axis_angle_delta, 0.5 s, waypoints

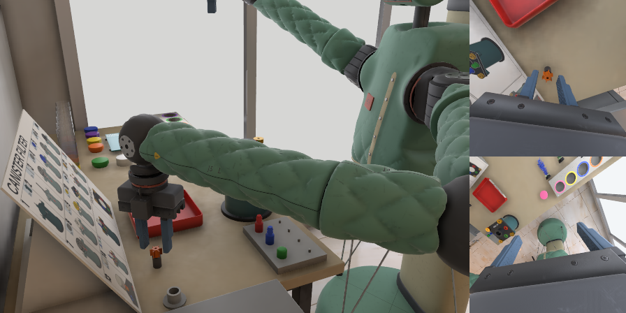R 609 -122 458, 0 0 -100, -9 -100 0, 110. L 758 404 52, 0 0 -100, -92 39 0, 37. Base. Camera 674 1056 481, -10 -92 -37, -99 11 -1

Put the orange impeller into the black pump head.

right position: 0.0 0.0 0.0
left position: 0.1 0.0 -0.8; rotation: -0.17 -0.32 -0.93 0.2; gripper: 1.5
base: 0.0 0.0 0.0
